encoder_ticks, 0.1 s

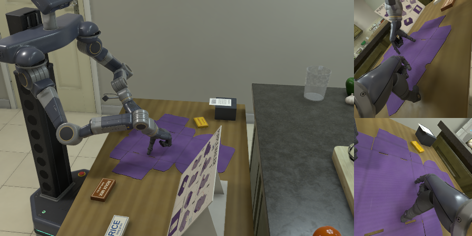R joints 18 52 -49 60 62 -71 -37, 588 -50 12, -7 4 -100, 51 86 0, 73, tips 15 -14 123, 15 106 123, 6 43 75, -10 40 66, -22 38 60. L joints 65 41 -113 120 12 -59 36, 401 54 12, 15 -9 -98, -85 49 -17, 32, tips 16 -14 108, 16 -79 109, 6 -43 74, -10 -40 66, -21 -39 60. Torso joints 493. Base. Camera 1214 -1364 1008, -33 80 -50, 92 38 0
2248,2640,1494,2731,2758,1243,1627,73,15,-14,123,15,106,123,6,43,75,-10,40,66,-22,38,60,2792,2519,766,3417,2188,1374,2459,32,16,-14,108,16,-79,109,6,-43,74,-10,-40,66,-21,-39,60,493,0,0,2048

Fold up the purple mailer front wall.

2244,2635,1489,2715,2754,1247,1620,58,13,-7,125,15,95,126,6,43,75,-10,41,66,-21,38,60,2789,2519,769,3412,2191,1377,2457,32,16,-14,108,16,-79,109,6,-43,74,-10,-40,66,-21,-39,60,492,0,0,2048
